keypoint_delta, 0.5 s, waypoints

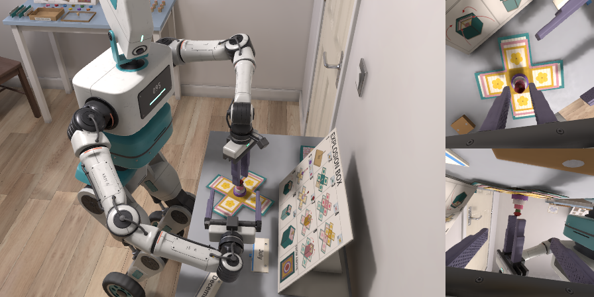R 29 945 886, 8 0 100, -100 0 8, 128. L 48 962 980, 0 100 0, -58 0 -81, 38. Base. Camera 1046, -1 65 76, 100 1 0

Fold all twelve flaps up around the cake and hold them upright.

R500500500 L500535500 B500500500
